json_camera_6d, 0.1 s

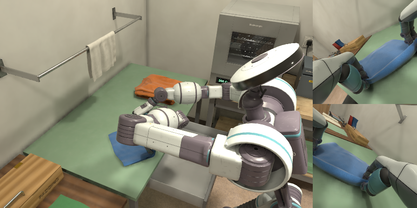R -118 140 1717, -21 84 49, -90 2 -43, 0, tips 24 50 152, 30 70 154, 6 66 152. L -30 263 1547, -21 84 50, 92 -1 40, 0, tips 20 -43 153, 29 -62 155, 5 -61 155. Base. Camera 1938, 1 -82 -57
{"right": {"position": [-0.118, 0.140, 1.717], "rotation": [0.377, 0.535, -0.756, -0.901, 0.024, -0.432], "gripper": 0.000, "thumb": [0.024, 0.050, 0.152], "index": [0.030, 0.070, 0.154], "middle": [0.006, 0.066, 0.152]}, "left": {"position": [-0.030, 0.263, 1.547], "rotation": [-0.339, -0.538, 0.772, 0.917, -0.008, 0.398], "gripper": 0.000, "thumb": [0.020, -0.043, 0.153], "index": [0.029, -0.062, 0.155], "middle": [0.005, -0.061, 0.155]}, "base": [0.000, 0.000, 0.000]}

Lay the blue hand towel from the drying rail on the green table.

{"right": {"position": [-0.117, 0.140, 1.718], "rotation": [0.377, 0.535, -0.756, -0.903, 0.031, -0.428], "gripper": 0.000, "thumb": [0.024, 0.069, 0.144], "index": [0.029, 0.057, 0.148], "middle": [0.007, 0.065, 0.151]}, "left": {"position": [-0.029, 0.263, 1.548], "rotation": [-0.339, -0.538, 0.771, 0.919, -0.016, 0.394], "gripper": 0.000, "thumb": [0.024, -0.069, 0.143], "index": [0.029, -0.047, 0.148], "middle": [0.006, -0.055, 0.151]}, "base": [0.000, 0.000, 0.001]}
